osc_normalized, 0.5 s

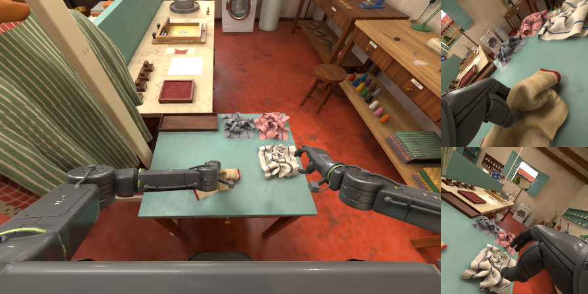R 416 -263 1002, 30 18 -94, 95 0 31, 40, tips 13 13 105, 20 65 106, 5 66 105, -8 34 55, -18 33 50. L 454 17 827, 0 0 -100, -99 12 0, 2, tips 13 -31 104, 19 -47 105, 5 -45 104, -8 -35 49, -18 -34 44. Base. Head 0 54. Camera 126 -2 1498, 58 0 -81, 0 -100 0

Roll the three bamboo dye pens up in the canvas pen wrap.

[-0.003, 0.000, 0.001, 0.000, 0.000, 0.000, 0.01, 0.000, 0.000, 0.000, 0.000, 0.000, 0.000, 0.000, 0.000, 0.000, 0.000, 0.000, 0.000, 0.000, 0.000, 0.000, 0.028, -0.001, -0.065, 0.004, 0.001, -0.021, 1.00, 0.000, -0.010, 0.002, 0.002, 0.006, 0.004, 0.001, 0.006, 0.002, 0.000, 0.000, 0.000, 0.000, 0.000, 0.000, 0.000, 0.000, 0.000, 0.000, 0.000]
